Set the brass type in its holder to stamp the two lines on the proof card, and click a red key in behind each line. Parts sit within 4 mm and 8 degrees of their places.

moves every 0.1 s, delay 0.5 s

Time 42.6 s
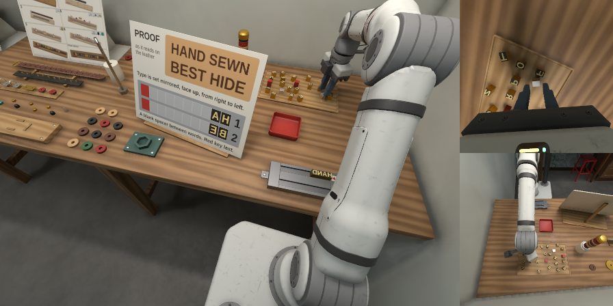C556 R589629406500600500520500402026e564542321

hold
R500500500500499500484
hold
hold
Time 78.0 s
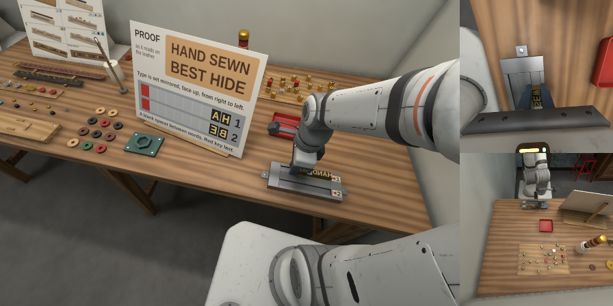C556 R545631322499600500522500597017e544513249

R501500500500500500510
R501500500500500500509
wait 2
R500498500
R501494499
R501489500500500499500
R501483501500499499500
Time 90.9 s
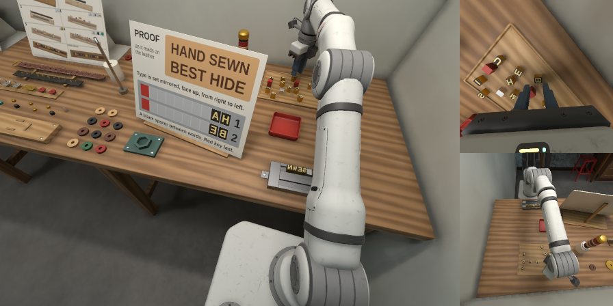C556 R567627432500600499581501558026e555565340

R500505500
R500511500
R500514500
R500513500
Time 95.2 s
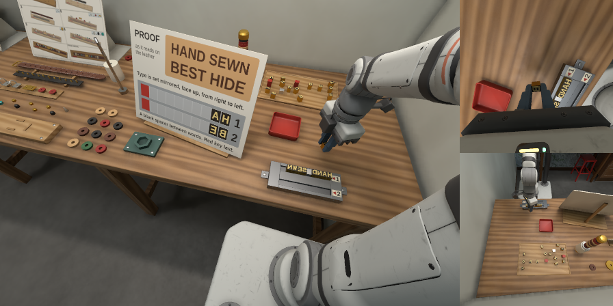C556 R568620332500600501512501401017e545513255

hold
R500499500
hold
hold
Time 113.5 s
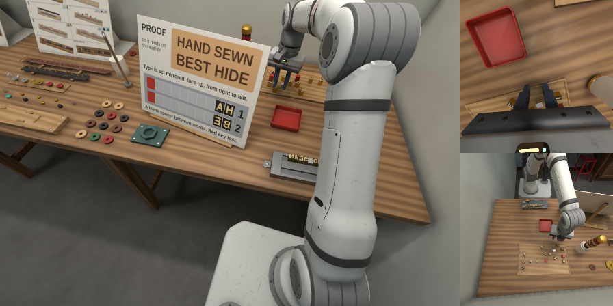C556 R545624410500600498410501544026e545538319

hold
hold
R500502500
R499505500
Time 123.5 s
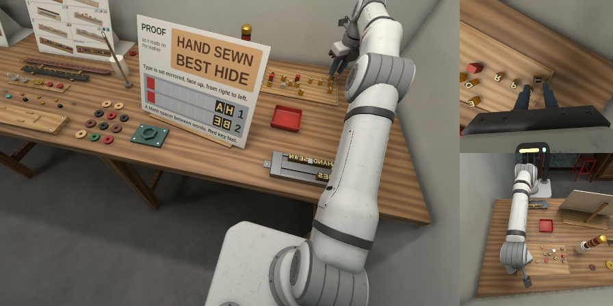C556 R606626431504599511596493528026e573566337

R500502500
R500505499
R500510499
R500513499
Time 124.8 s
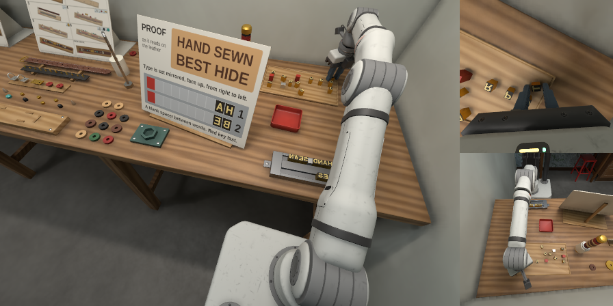C556 R607633433504599512596493526026e573569338

hold
hold
hold
R500499499500501500493
R500492499
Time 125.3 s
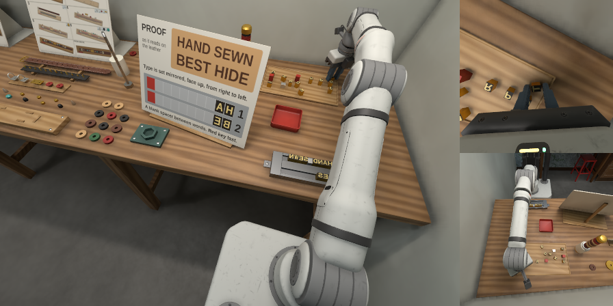C556 R607633433504599512596493527024e574569338

R500483500
R500471500
R499467498
R497474493500503500500
R495486487500507500500
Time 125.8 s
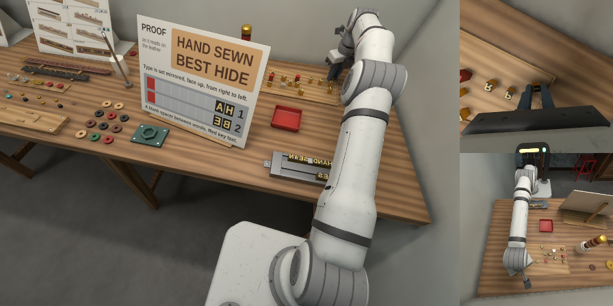C556 R607633433504599512596493526017e573569338

R490494475500513500500
R484497462500519501500
R478498448500525501500
R475499440500530501500
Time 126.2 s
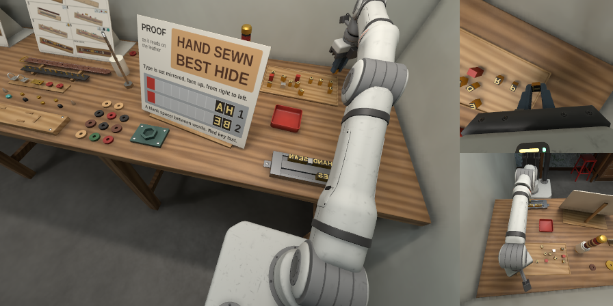C556 R606622433504599512596493526017e573568338

R473500435500533501500
R472500433499534502500
R472501432499534502500
R471501432499534502500
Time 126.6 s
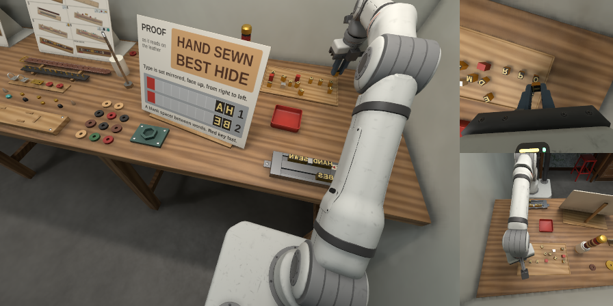C556 R602620421506599511600494505017e570553329

R471500432500534501500
R472500433500534501500
R472500433500534501500
R472500433500534501500
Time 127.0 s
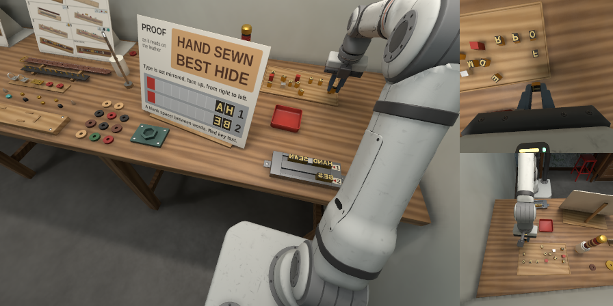C556 R591620395509599509592495460017e561531309

R472500433500534501500
R471500433500534502500
R472500435500533501500
R473500437500532501500
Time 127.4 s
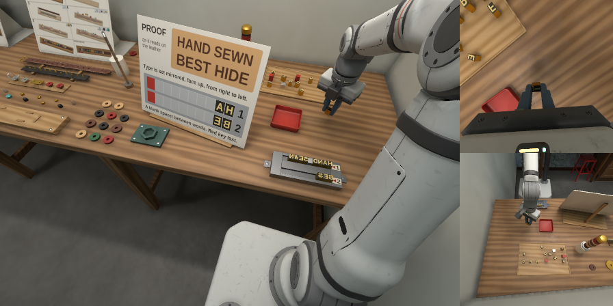C556 R579620368511599505563497422017e553519287

R477500446500528501500
R481500456500523501500
R487502470499516500500
R492505482499509500500
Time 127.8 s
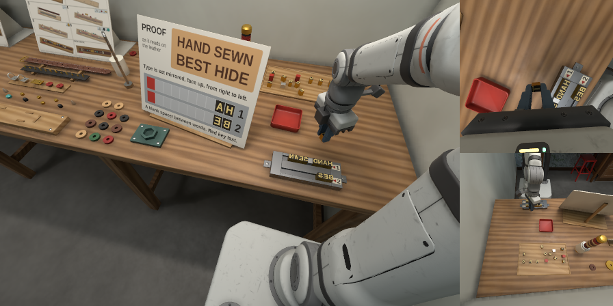C556 R568620340511599502520499402017e547513264

R497510493499504500500
R499514498
R500513500
R500508500
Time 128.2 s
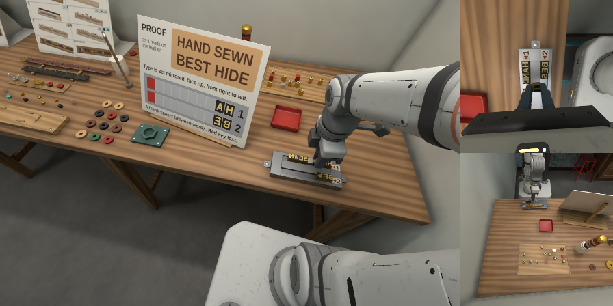C556 R559620320510599499483501401017e543513243

R500503500
hold
hold
R501502500
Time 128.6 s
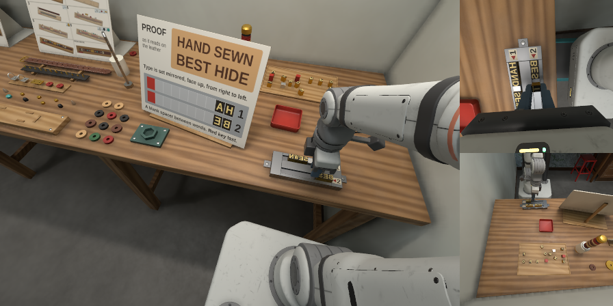C556 R558625317511599497478500402017e543513241

R501505500
R501506500
R501506500
R501506500
R502506500
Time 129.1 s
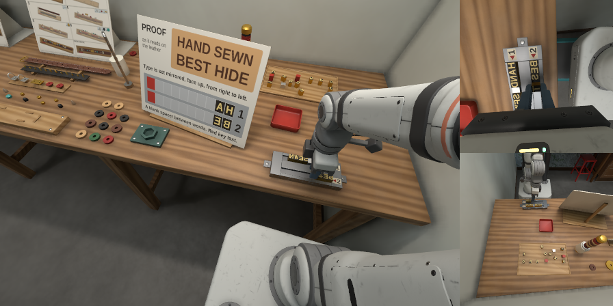C556 R558626317511599497478500402017e543513243

R503504500
R504502499
hold
hold
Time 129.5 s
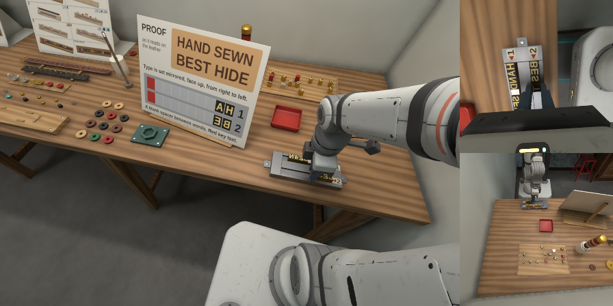C556 R558628317511599497478500402017e543513245

R500500500500500500500
hold
hold
hold
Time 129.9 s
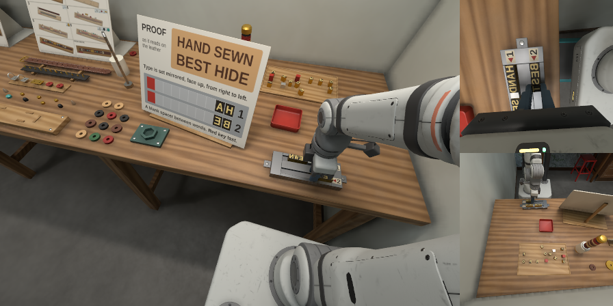C556 R559630317510599497478500402017e543513246

R501500500500500500510
R501500500500500500509
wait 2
R499499500
R500496500
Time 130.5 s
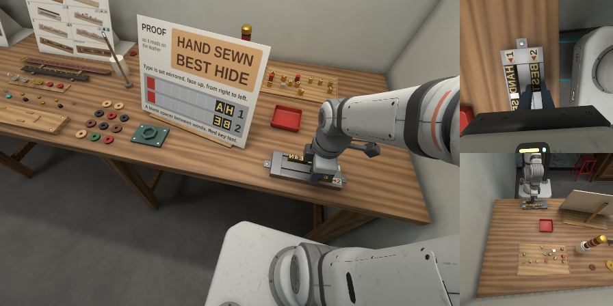C556 R559630317510599498478500402017e543513246

R501492499
R501487500
R500483504500499500500
R499486514500494500500
R498492526500489501500
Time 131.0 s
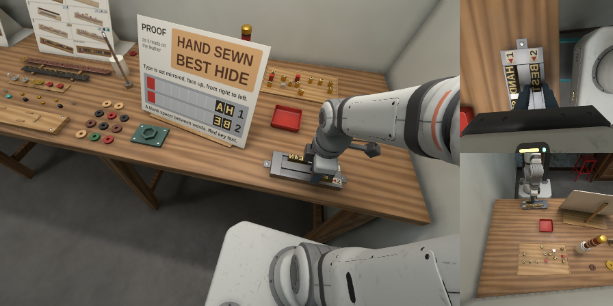C556 R559630317510599498478500402026e543513246

R498497543500482501500
R497499556500477502500
R496500565500473502500
R496500569500471502500
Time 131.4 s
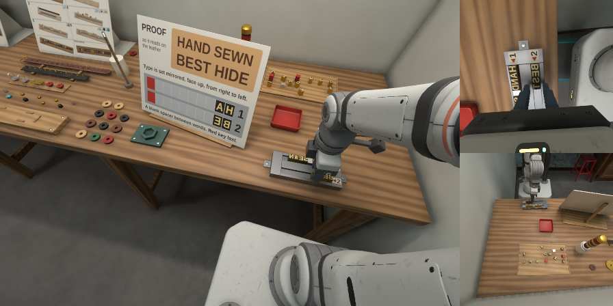C556 R559626317510599498478500402026e543513243

R496500570500470502500
R496500570500470502500
R496500570500470502500
R496500570500470502500
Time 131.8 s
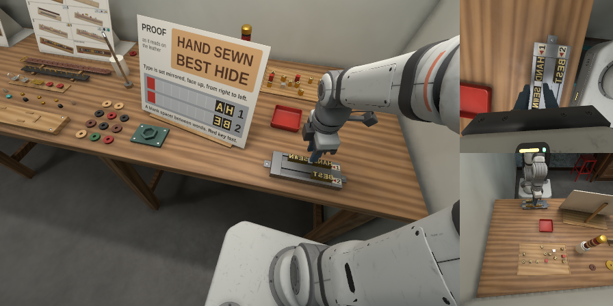C556 R558623333509600500501500400026e545513256

R496500570500470502500
R496499570499470502500
R496499570499470501500
R496500569499470501500
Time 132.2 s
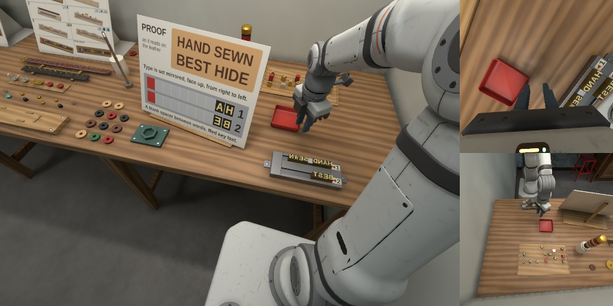C556 R557624361506600502541499409026e546516280

R497502563499472501500
R498503555500476501500
R498506540500483501500
R498509526500489500500
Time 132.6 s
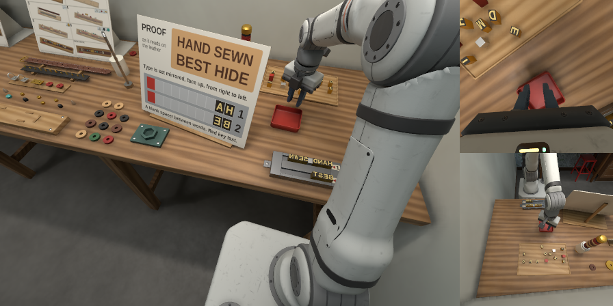C556 R555624385503600502571500430026e548526303

R499509513500494500500
R500506505
R501502500501500500500
hold
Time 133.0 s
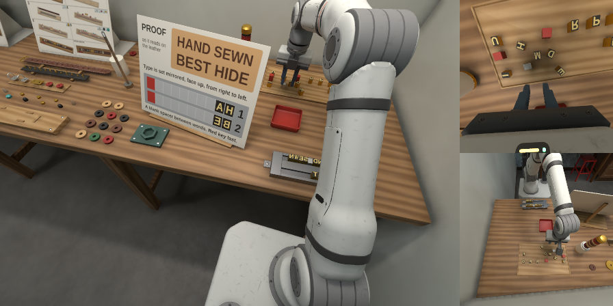C556 R554624415500600500595500467026e548543324

hold
R500500500
hold
R500502501
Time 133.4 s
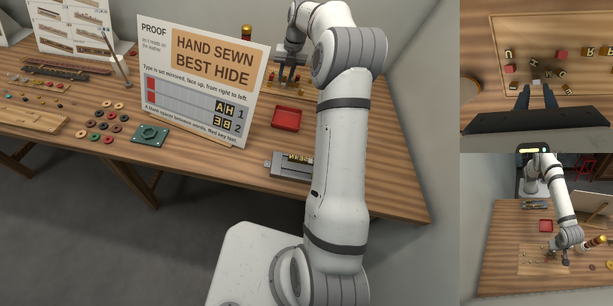C556 R553628422500600499598500478026e548550331

R500504501
R500509501
R500513501
R500513500
R500509500
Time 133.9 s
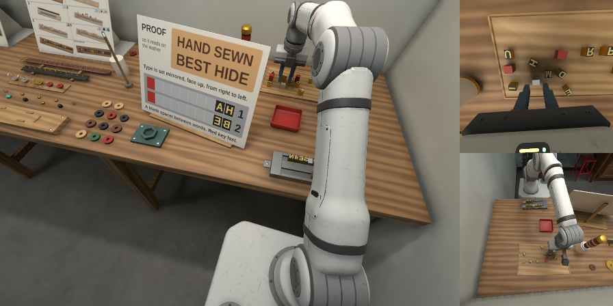C556 R553628422500600500597500478026e548550331

hold
R500501500
hold
hold
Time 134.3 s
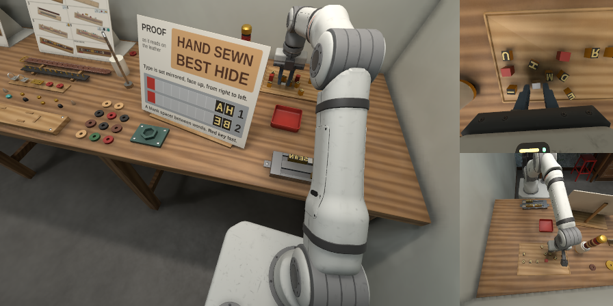C556 R553632422500600500597500478026e548551332

R500500500500500500484
hold
hold
hold
R500499499
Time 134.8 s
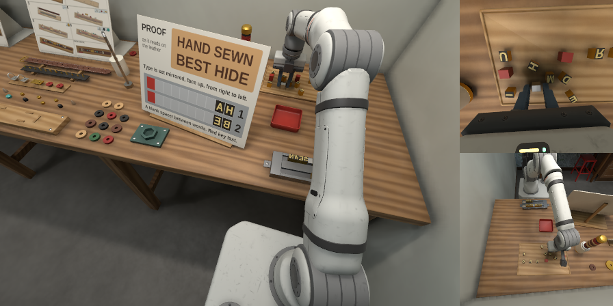C556 R553634422500600500597500478026e548552332

R500493499500500500493
R500485500
R500474500
R500467499
R500471492500503500500
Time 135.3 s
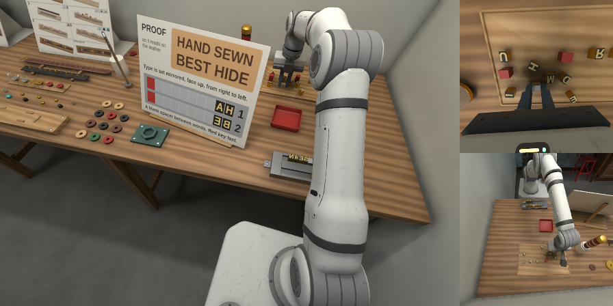C556 R553634422500600500597500478017e548552332

R500483483500507500500
R501494467500514500500
R501498452500520500500
R500499439500526500500
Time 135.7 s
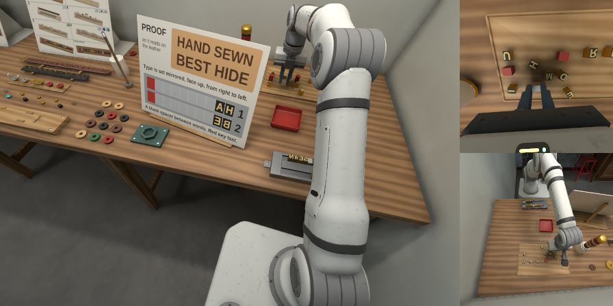C556 R553628422500600500597500478017e548550331

R500499432499529500500
R500500428499531500500
R501500427499531500500
R500500427499531500500
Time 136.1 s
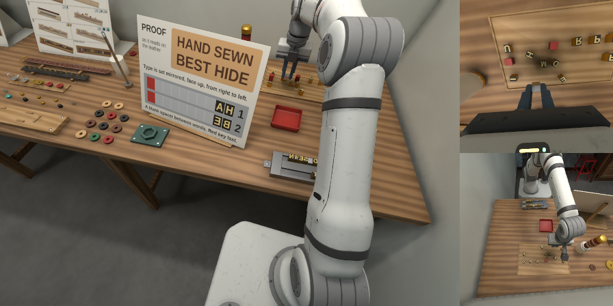C556 R553621418500600500596500471017e548543324

R500499428499531501500
R500499428499531500500
R501500428499531500500
R501500428499531500500
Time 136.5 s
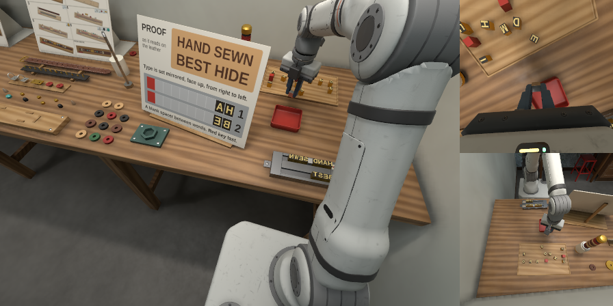C556 R554620389500600501575500434017e547526303

R501500428500531500500
R500499433499529500500
R500500441499526500500
R500502457499519500500
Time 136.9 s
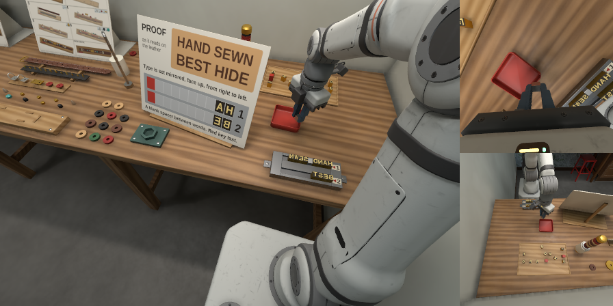C556 R554620360500600500540500408017e546516278

R500504472499512500500
R500509486499506500500
R500513495
R500513499500501500500
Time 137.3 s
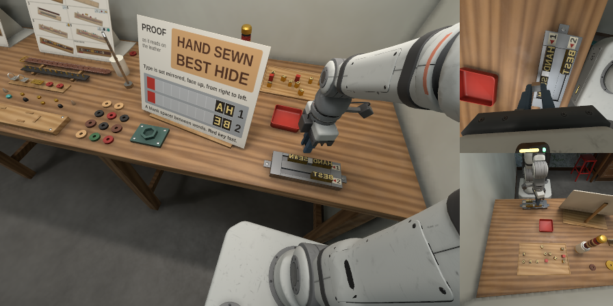C556 R554620331500600501498501400017e544513252

R500509501
R500505500
hold
hold
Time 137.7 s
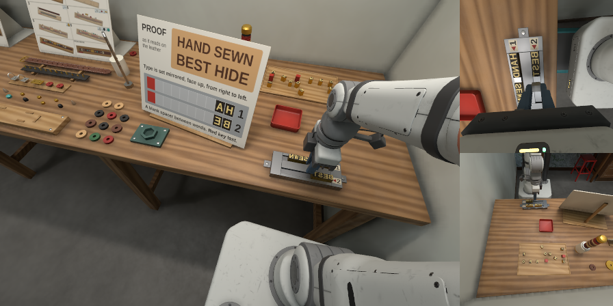C556 R554622318500600500478500402017e542514240

hold
R501502501
R501505501
R501506500
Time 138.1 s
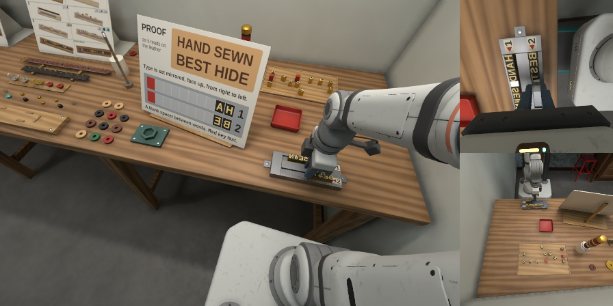C556 R554627317500600500477500403017e543513243

R501506499
R501506500
R502506500
R503505500
R504502499
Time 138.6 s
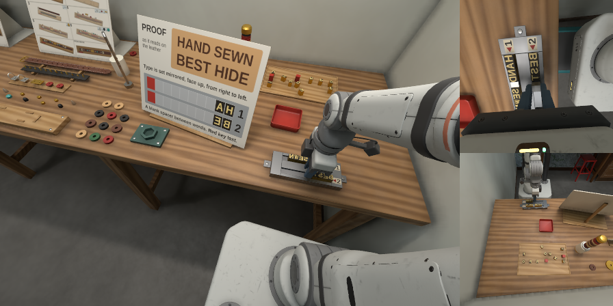C556 R554628318500600500478500403017e543513244

hold
hold
hold
R500500500500500500510
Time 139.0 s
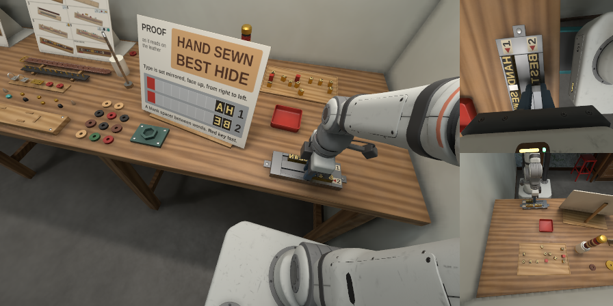C556 R555630317500600500478500403017e543513246

R500500500500500500509
hold
hold
hold
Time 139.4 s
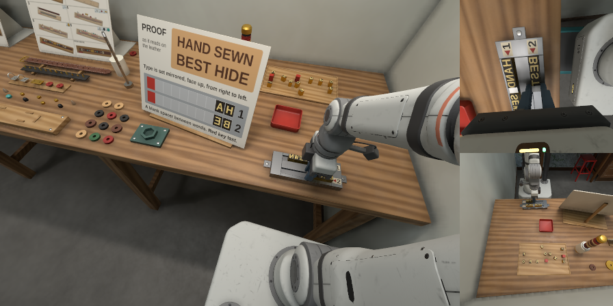C556 R556631317500600500478500403017e543513246

hold
R500498500
R500493500
R500487500
R500482502500499500500
R500484509500498500500
R500490519500495500500
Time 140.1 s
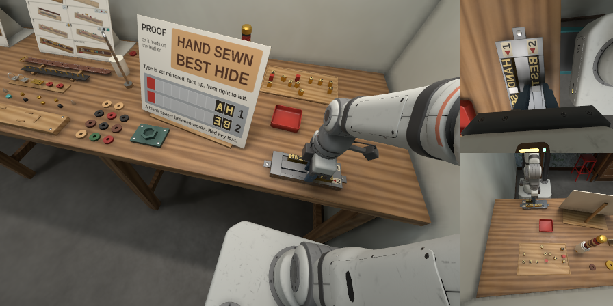C556 R556631317500600500478500403026e543513246

R500496533500492500500
R500498548500488500500
R500499559500485500500
R500500566500483500500
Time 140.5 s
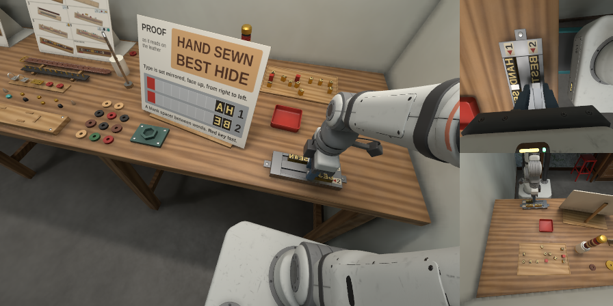C556 R556626318500600500478500402026e543513243

R500500569500482500500
R500500571500482500500
R500500571501482500500
R499500571501482500500
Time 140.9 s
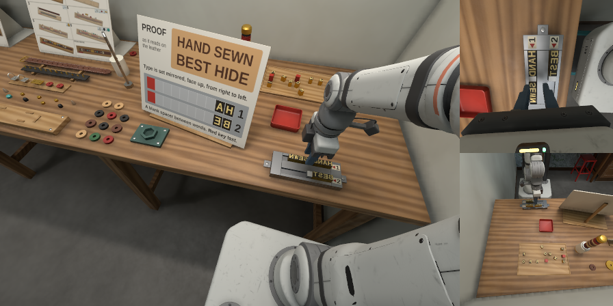C556 R556623330500600500489500401026e544513253

R500500571501482500500
R500500571501482500500
R500499570501482500500
R500499570501482500500
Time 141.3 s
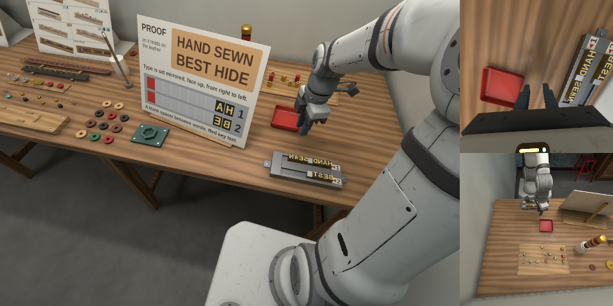C556 R556623357500600499513499401026e547516279

R500500571501483500500
R500500570501483500500
R499500564501484500500
R500502555501486500500
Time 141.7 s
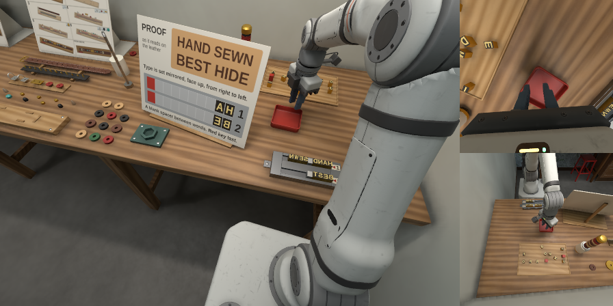C556 R555624386500600499538499407026e548526302

R500505541501489500500
R500509527501493500500
R500509514501496500500
R501507506
